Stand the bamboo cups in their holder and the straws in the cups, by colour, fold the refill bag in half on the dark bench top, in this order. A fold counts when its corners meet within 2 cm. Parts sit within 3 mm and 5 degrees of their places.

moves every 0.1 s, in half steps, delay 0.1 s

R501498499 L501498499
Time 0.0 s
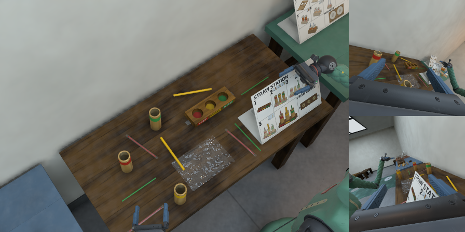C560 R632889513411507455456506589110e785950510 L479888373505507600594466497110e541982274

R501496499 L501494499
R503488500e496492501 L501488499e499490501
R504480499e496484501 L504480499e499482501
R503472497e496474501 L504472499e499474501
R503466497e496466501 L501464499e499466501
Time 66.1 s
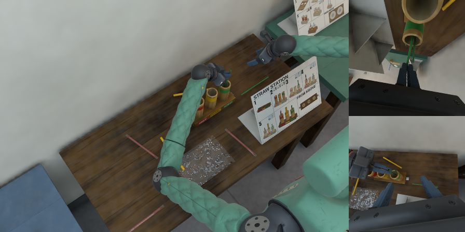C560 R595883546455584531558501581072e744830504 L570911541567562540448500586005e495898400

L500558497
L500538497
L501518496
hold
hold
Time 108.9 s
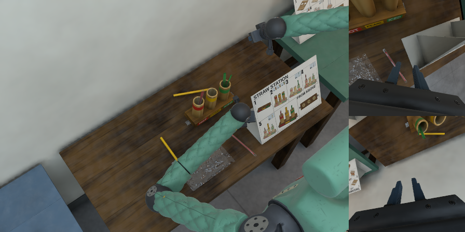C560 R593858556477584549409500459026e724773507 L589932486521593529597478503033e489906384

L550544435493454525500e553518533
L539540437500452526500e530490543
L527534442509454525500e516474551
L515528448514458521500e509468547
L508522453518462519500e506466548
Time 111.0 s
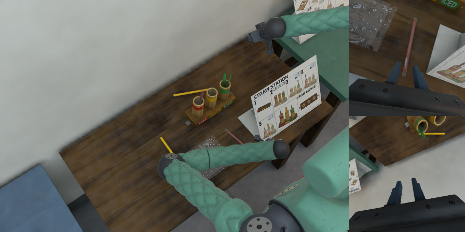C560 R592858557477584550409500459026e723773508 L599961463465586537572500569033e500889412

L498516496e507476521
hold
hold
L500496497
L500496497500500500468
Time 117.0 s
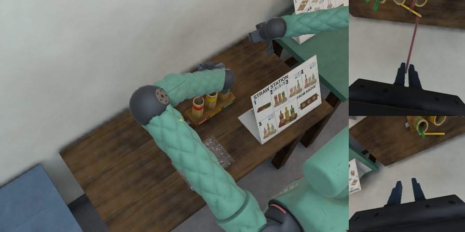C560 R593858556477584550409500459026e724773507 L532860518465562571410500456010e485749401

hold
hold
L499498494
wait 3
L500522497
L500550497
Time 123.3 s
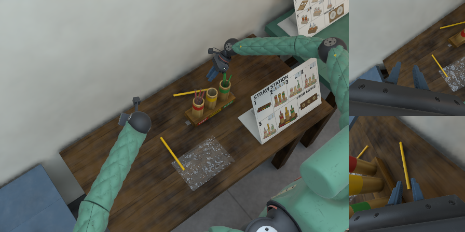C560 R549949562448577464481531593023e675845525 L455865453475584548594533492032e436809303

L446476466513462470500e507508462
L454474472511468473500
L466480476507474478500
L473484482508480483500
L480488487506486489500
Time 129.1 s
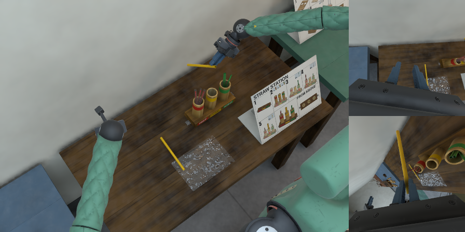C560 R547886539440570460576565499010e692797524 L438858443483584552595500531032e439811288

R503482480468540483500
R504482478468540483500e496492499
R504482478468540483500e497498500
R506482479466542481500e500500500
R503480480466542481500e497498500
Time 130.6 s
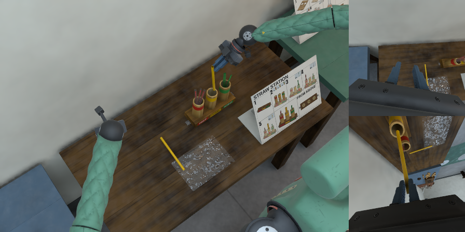C560 R548876526434568468544500410010e699788521 L438858443483584552595500531032e439811288

hold
R501526498
R501556498
R503580500
R504588501
R504594498
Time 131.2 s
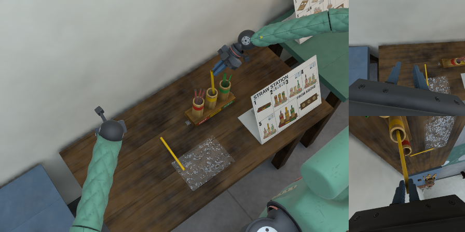C560 R548887526435568468544499410010e697794523 L438858443483584552595500531032e439811288

R504594498
R503582500
R504570498
R504552498
R503536500
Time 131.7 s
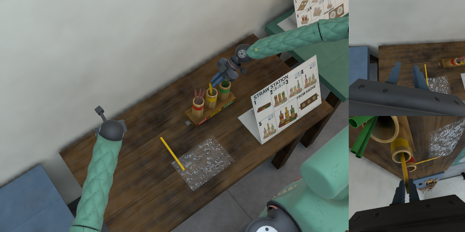C560 R548910526435568467544499410010e692808525 L438858443483584552595500531032e439811288

R503518500
hold
hold
hold
R504498498500500500522
hold
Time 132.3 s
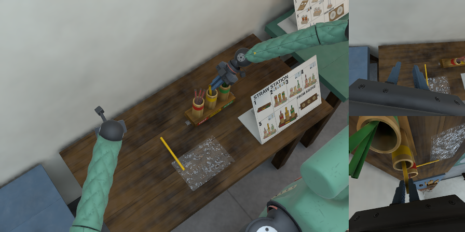C560 R548915526435568468544500410010e691811526 L438858443483584552595500531032e439811288

hold
hold
hold
hold
R521476509
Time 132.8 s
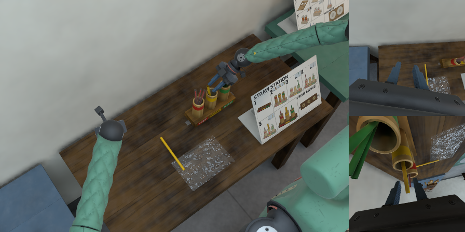C560 R548916526435568468544500410032e691811526 L438858443483584552595500531032e439811288

R541450519
R551420522
R549402518503498500500
R527416491512488497500
R502448461522478494500e484470501
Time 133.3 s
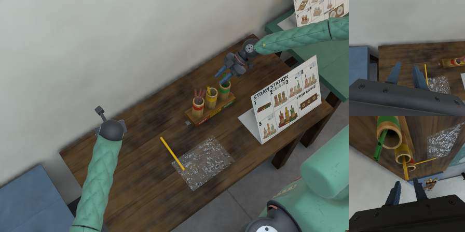C560 R557901530435569468544500410032e703803522 L439858443483584552595500531032e439811288

R476494436530470490500e451486510
R465536425537466488500e425506518
R460554418539464489500e408512520
R461552419539464489500e411518520
R462550418539464489500e405522518
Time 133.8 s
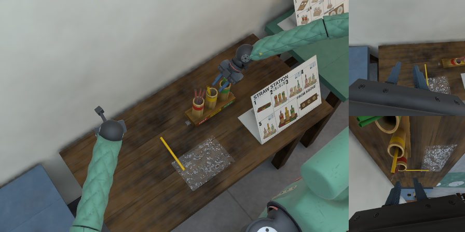C560 R551902514448582474567519428032e693798524 L438858443483584552595500531032e439811288

R464548419537464491500e405530515
R464550419539464489500e390532511
R462550422539464489500
R460550424537464491500e378524501
R462552422537464491500e383540498
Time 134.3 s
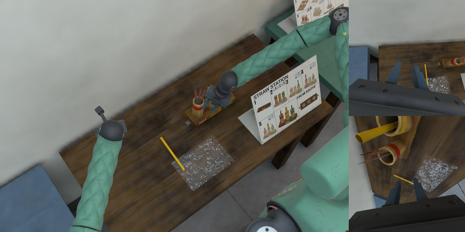C560 R541916493463593490588531464032e667802527 L438858443483584552595500531032e439811288

R462550422539464489500e373536491
R460550421540464491500e358522481
R459548423540464491500e363540475
R459546423539464489500e374558470
R460546424537466491500e369550460 Le496506515
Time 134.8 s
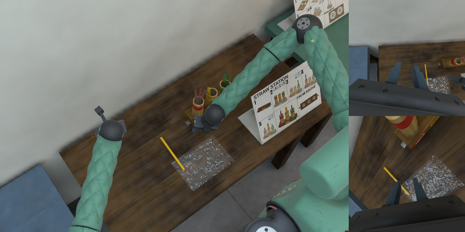C560 R529930472472595513596528507032e634810523 L438858443483584552595500531032e439811288

R460546424537466491500e356532447
R459542428537466491500e357520437
R463540431535468491500e367522433 Le496508515
R470534441529474492500e392524437
R475526453525478494500e413516446
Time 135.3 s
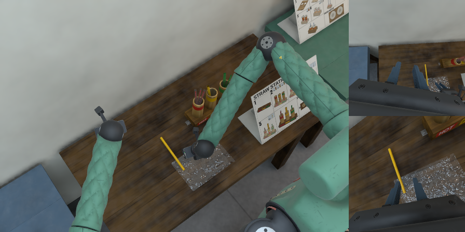C560 R518943453472589535589511544032e600818509 L438858443483584552595500531032e439812288

R484520465518484496500e436518455 Le498500516
R490512474512488497500e456512469
R494500488e473504479
hold
hold
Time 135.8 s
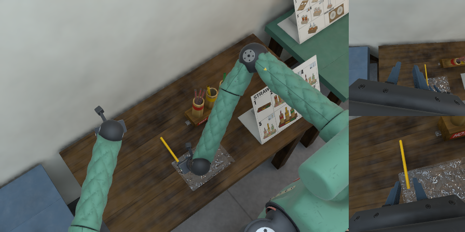C560 R513948444470584545583500556032e585821499 L438858443483584552595500531032e439811289

hold
hold
R497522498500502500500
R491548498500506500500
R492560504e485556483
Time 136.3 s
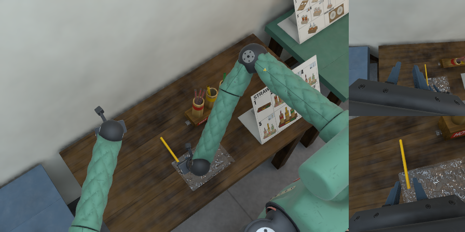C560 R512950444470584545583500556032e584822499 L438858443483584552595500531032e439811289

R494556511e488544486
R497544508
R502530501
R503514500
hold
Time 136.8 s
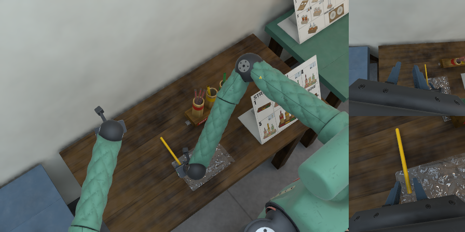C560 R510964445471584545584500554032e582833496 L438858443483584552595500531032e439811289

hold
hold
R503496500500500500468
hold
hold
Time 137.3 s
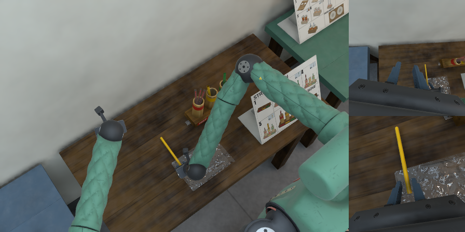C560 R510964445471584545584500554016e582834496 L438858443483584552595500531032e439811289

hold
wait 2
R503472500
R503442500e501462506
R503412500e504434511
R502390497e507424511
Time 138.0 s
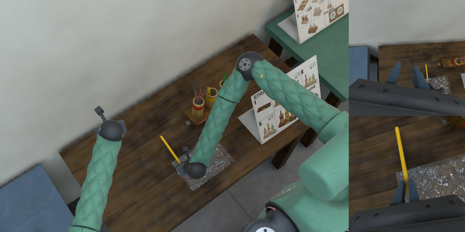C560 R510959445471584545584500554010e583829497 L438858443483584552595500531032e439811289

R501368498e515408514 Le497504510
R503360500e520400513
R502350501e522396507
R504352501501498498500e528398506 Le499500512
R507354511504490495500e536392505
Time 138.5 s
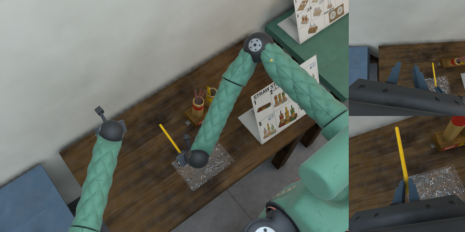C560 R510925445471584545584500554010e588803501 L438858443483584552595500531032e439812289

R511366521509478492500e540388501
R517404533515464487500e541404499
R523442543519452482500e536424495
R523468548520448480500e536442500
R522474547520448480500e534444499
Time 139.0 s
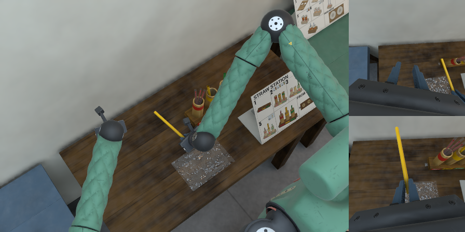C560 R513896452467583546567486573010e600775501 L438858443483584552595500531032e439811289

R524476547522446482500e534446496
R524474547522448482500e538452499
R526474548522448482500e556488523
R526476548522448482500e573520543
R526476548525448481500e575532548
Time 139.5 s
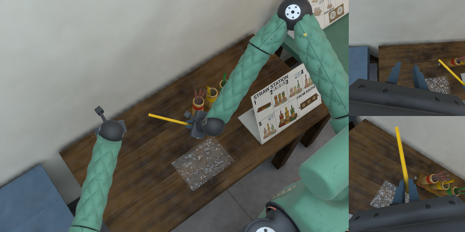C560 R518890465459580544521461590010e613762503 L438858443483584552595500531032e439811289

R526476548525448481500e579536546
R524476547526448482500e575528538
R523476546526448482500e574530535
R521474544529450482500e574536535
R524476544528450484500e575532528
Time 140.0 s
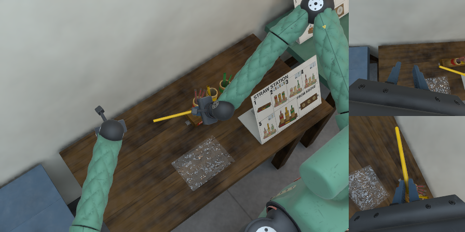C560 R524884478452578541470442576010e636768514 L438858443483584552595500531032e439811288

R526476545528450484500e579536526
R526474548531448483500e577532522
R524476547531450486500e572532518
R524476547531450486500e573536516
R524476547532452484500e569534513
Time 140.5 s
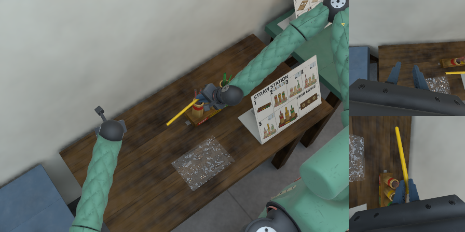C560 R530878490445575538434434535010e658775521 L438858443483584552595500531032e439811288

R524474547534452486500e565522507
R524474547534452486500e565520505
R524474547537452485500e563520503
R525474547537452485500e556518500
R524474547535454487500e554520499
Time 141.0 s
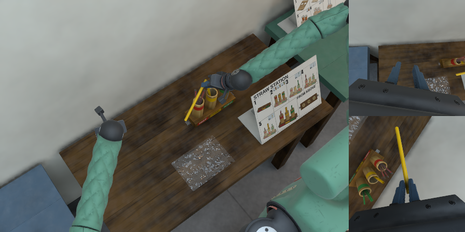C560 R536872503439571535421441482010e679781522 L438858443483584552595500531032e439811288

R524474547537454488500e552520498
R526476545540454488500e546512496
R524474547540454488500e545508494
R524476547540454488500e543504493
R524478544536458490500e538510494
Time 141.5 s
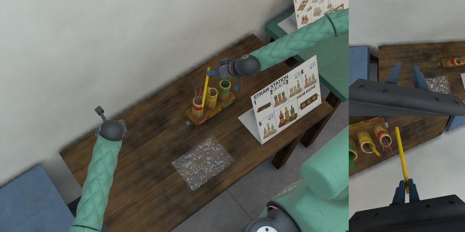C560 R542866516433567531434466433010e695784521 L438858443483584552595500531032e439811288

R522478540533462490500e531504493
R520480533529468492500e519500495
R516482528523472493500e512502497
R514488521519478495500e507500498
R512492514514484495500e500502500
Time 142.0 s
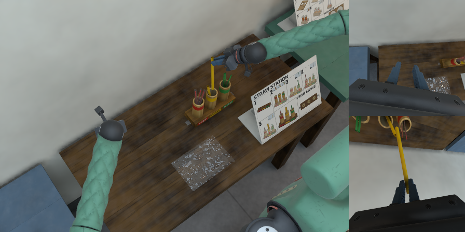C560 R546861526428564527460493409010e706785518 L438858443483584552595500531032e439811288

R508494509508490496500e498508503
Re489502504
hold
R502496497
hold
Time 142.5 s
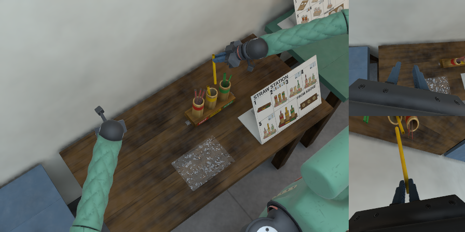C560 R547860528428565525467500406010e708785518 L438858443483584552595500531032e439811288

hold
R503524500
R503552500
R503576500
R503584500e478558518
